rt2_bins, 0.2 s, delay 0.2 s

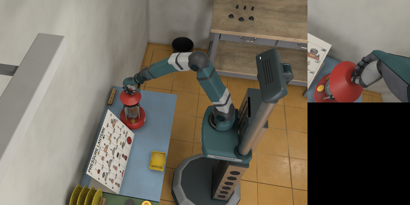R 611 -150 322, 2 4 -100, 94 -35 0, 21, tips 14 28 124, 20 64 125, 4 64 124. Base. Camera 280 920 1763, 10 -57 -81, -99 -16 0

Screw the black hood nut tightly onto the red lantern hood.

0 128 128 128 133 126 121 239 128 128 128 128 128 128 128 128 128 128 128 128
